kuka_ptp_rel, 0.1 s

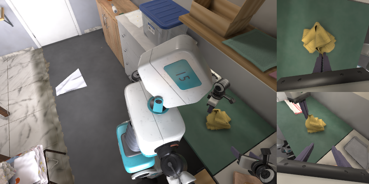R joints 117 84 -112 118 110 -58 -26, 453 -270 599, 36 50 -79, 82 -58 0, 79. L joints 99 19 -99 91 97 -79 12, 476 24 526, 5 -8 -100, -86 -52 0, 4. Torso joints 287. Base. Camera -99 -321 1452, 14 57 -81, 96 -29 -4

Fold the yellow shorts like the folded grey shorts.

R: PTP_REL {A1 -0.29, A2 0.22, A3 0.00, A4 -0.31, A5 1.05, A6 0.32, A7 -1.64}
L: PTP_REL {A1 1.17, A2 1.44, A3 1.58, A4 1.68, A5 0.37, A6 0.04, A7 1.47}
L: GRIP(0.0)
